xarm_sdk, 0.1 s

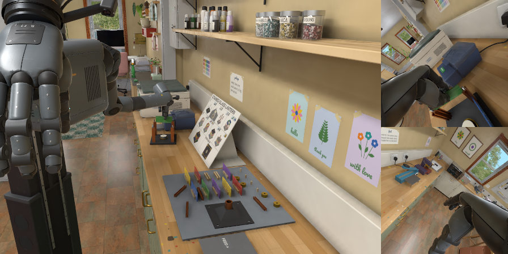R 478 -500 530, -1 0 -100, 50 -87 0, 96, tips 17 -13 122, 29 106 123, 6 107 125, -18 107 121. L 27 832 128, -4 7 -100, 37 -92 -8, 0, tips 16 -40 123, 24 -53 125, 6 -54 124, -14 -43 57. Base. Camera 740 -762 660, -31 89 -32, 94 33 0
right.set_servo_cartesian([478.4, -499.8, 529.8, -179.7, 0.4, 30.1])
right.set_gripper_position(850)
right.move_thumb(16.9, -12.7, 121.9)
right.move_index(29.1, 106.0, 123.5)
right.move_middle(5.6, 107.0, 124.6)
right.move_ring(-18.0, 106.8, 121.1)
left.set_servo_cartesian([27.1, 831.9, 128.0, -175.5, 0.9, 22.1])
left.set_gripper_position(0)
left.move_thumb(16.2, -39.9, 123.3)
left.move_index(24.0, -53.2, 125.2)
left.move_middle(5.6, -54.2, 123.8)
left.move_ring(-13.6, -43.1, 56.8)
base.move(0.0, 0.0, 0.0)

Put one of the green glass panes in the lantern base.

right.set_servo_cartesian([478.7, -499.9, 529.6, -179.7, 0.5, 30.1])
right.move_thumb(16.8, -12.7, 121.9)
left.set_servo_cartesian([27.9, 832.1, 128.5, -175.5, 0.9, 22.1])
left.move_thumb(19.6, -62.4, 113.5)
left.move_index(23.0, -38.5, 119.0)
left.move_middle(5.6, -45.2, 119.2)
left.move_ring(-13.5, -43.2, 56.8)
